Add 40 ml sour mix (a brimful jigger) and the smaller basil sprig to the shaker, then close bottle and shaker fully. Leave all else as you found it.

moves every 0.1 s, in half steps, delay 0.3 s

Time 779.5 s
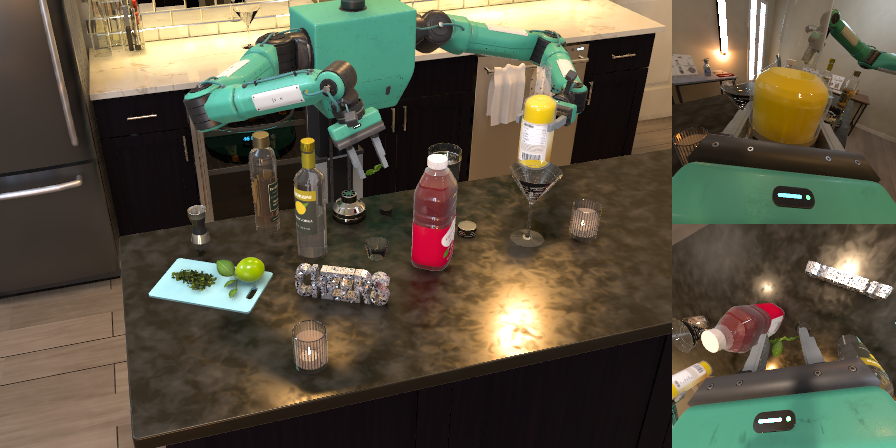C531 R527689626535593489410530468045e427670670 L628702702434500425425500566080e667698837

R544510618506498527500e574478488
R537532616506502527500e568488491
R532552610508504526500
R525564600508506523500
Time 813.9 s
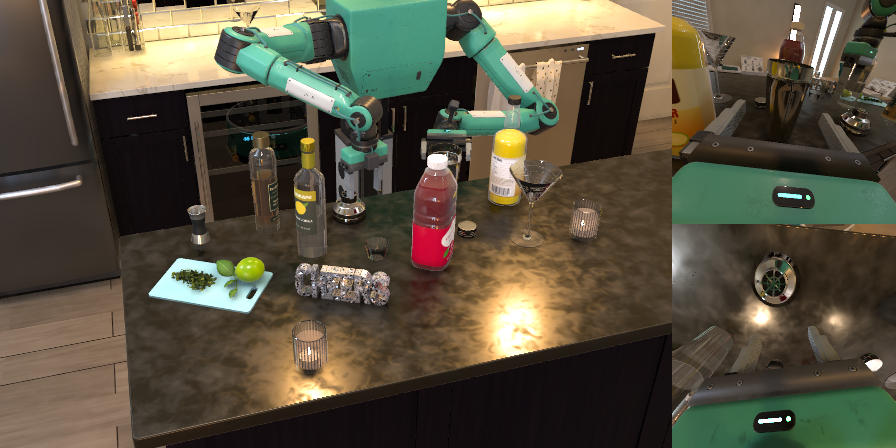C531 R518732669500600500586500552070e439651711 L574731714486500401401500514109e662746814

R461522564 L488496429
R452534578e437538529 L489496436
R464544561 L491496443
R482546531 L493498446
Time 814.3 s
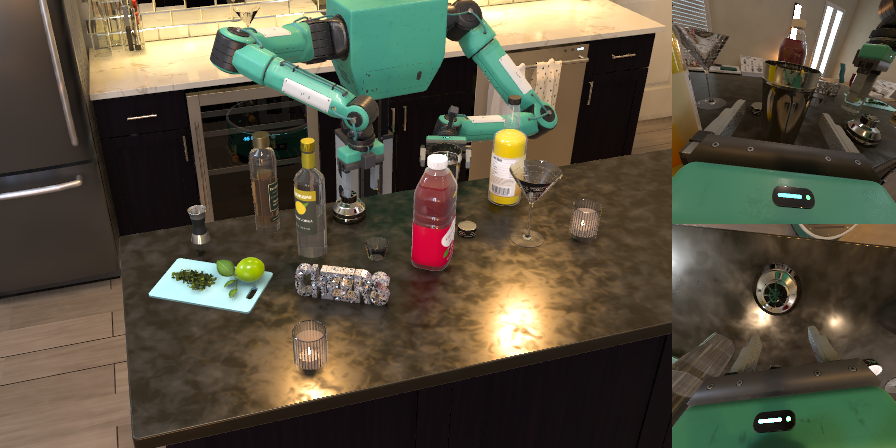C531 R515734673500600500586500552070e436652713 L573731702486500401401500514109e659746807

R498538510 L499498458
R503526503500500500460 L502500473500500500460
R503510503500500500460 L500498492499500501460
R500500506500500500460 L499498501500500500460
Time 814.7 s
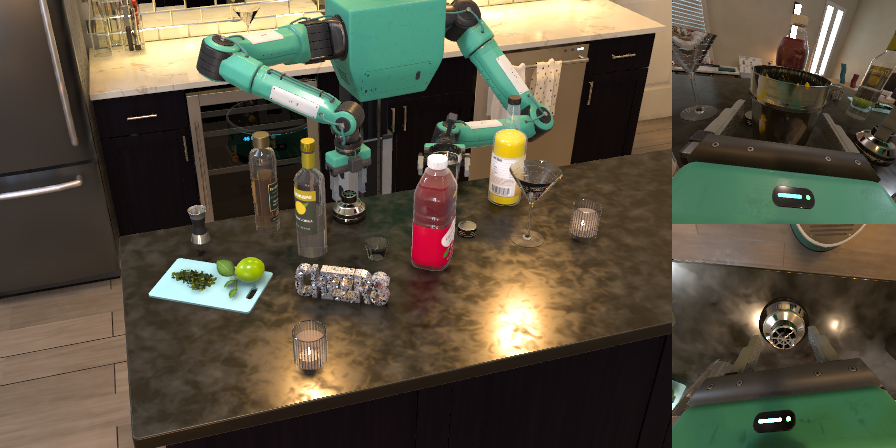C531 R509743683501600500586500552070e426658717 L570731690486500401401500514109e654744798

R501498507500500500460 L497498506500500500460
R501500504 L500498503500500500490
L503498503500500500490
L503498503499500501490
